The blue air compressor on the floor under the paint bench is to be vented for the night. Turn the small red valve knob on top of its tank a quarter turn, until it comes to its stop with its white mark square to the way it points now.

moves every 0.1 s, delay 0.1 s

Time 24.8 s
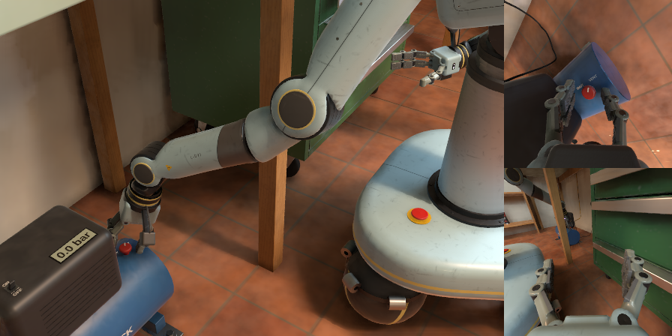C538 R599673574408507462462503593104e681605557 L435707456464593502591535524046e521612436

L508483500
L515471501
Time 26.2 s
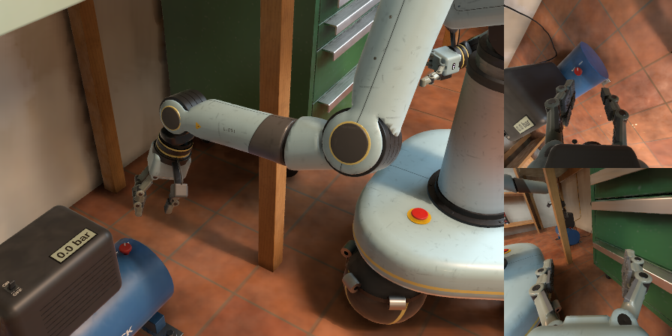C538 R599673574408507462462503593104e681605557 L452681458466594502592533523046e539615416

hold
hold
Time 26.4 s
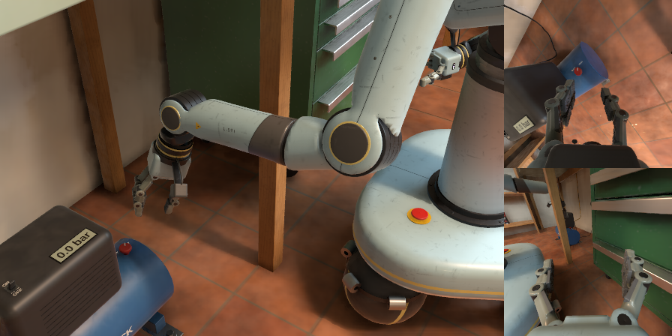C538 R599673574408507462462503593104e681605557 L452681458466594502592533523046e539614416

hold
hold
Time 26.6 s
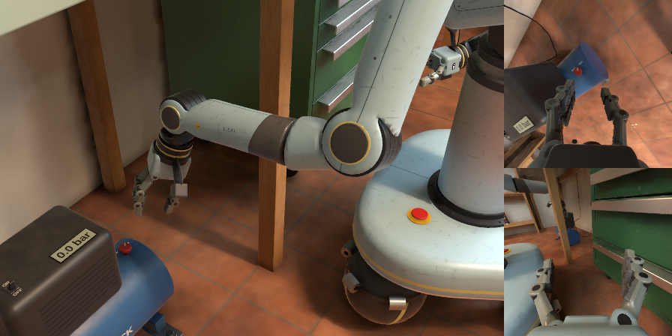C538 R599673574408507462462503593104e681605557 L452681458466594502592533523046e539614416

done
